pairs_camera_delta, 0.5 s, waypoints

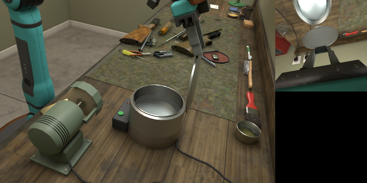R 150 -110 556, 36 84 41, 35 -52 78, 40. Camera 540, 9 -81 -58

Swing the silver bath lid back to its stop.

position x=+59 y=+24 z=-10 rotation rx=+0.1 ry=-0.2 rz=+0.2 grip=-3
